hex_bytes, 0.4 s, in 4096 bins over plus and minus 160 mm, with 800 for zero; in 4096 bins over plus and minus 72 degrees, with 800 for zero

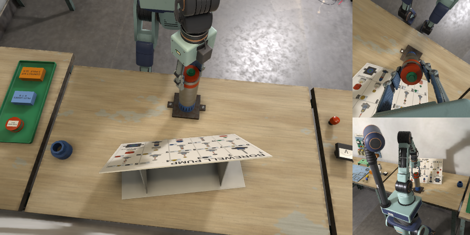R 46 587 388, 0 100 1, 77 -1 64, 60. Base. Camera 784, 1 92 40, 100 -1 0

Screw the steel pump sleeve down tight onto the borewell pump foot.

7FF80680680080182C9D0800800800
